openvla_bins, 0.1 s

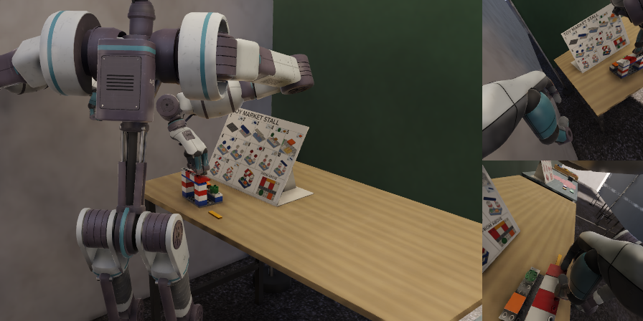R -146 48 2075, 10 92 39, 54 28 -79, 5, tips 24 35 134, 28 67 135, 9 55 93. L -509 -153 2291, 4 98 20, -83 15 -54, 23, tips 24 -28 133, 25 -88 135, 8 -55 93. Base. Camera 826, 0 -95 -32

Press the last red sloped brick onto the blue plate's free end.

128 129 128 128 128 128 3 128 128 128 128 128 128 128 128 128 128 128 128 128 128 128 50 128 128 128 128 128 128 128 128 128 128 128 128
